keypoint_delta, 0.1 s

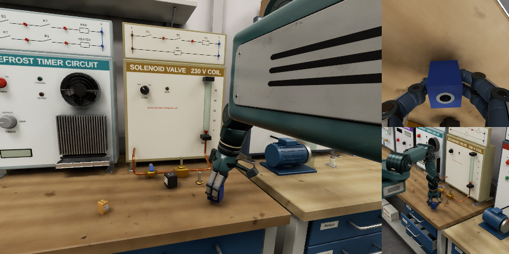R 81 276 508, -19 98 11, -52 0 -85, 27, tips 0 -21 122, 10 20 123, -10 20 123. Camera 313, 1 18 98, 100 -3 0

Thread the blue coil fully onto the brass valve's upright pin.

R494461507496501487509501515t500524489i500481493m500481493
